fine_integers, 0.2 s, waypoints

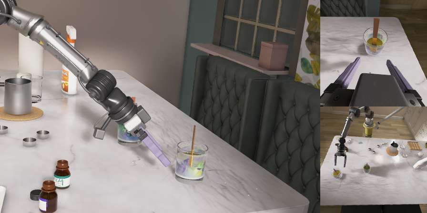R 733 -5 70, 66 14 -73, 21 -98 0, 80. Camera 665 -1114 514, 5 96 -28, 100 -2 9
73316,-493,6988,-28420,-2980,-11122,8000

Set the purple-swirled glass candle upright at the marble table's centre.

75022,-150,5672,-28238,-2969,-11526,8000
